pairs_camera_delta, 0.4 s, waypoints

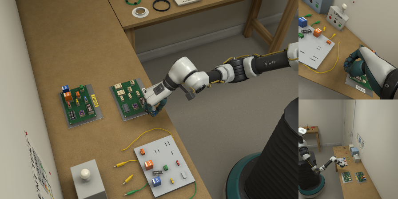R 20 50 1284, -7 62 78, -92 26 -28, 0, tips 15 39 124, 23 53 125, 7 54 125, -10 41 57, -22 42 51. Base. Camera 1140, -1 -60 -80

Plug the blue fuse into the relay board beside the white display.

position x=-42 y=-68 z=+56 rotation rx=+0.1 ry=-1.0 rz=-0.3 thumb thumb_x=+2 thumb_y=+15 thumb_z=-5 index index_x=-2 index_y=-8 index_z=-3 middle middle_x=-1 middle_y=-6 middle_z=-3 ring ring_x=+0 ring_y=+2 ring_z=-1 little little_x=+1 little_y=-1 little_z=+1 | base forward=+0 left=+0 turn_left=+0.0
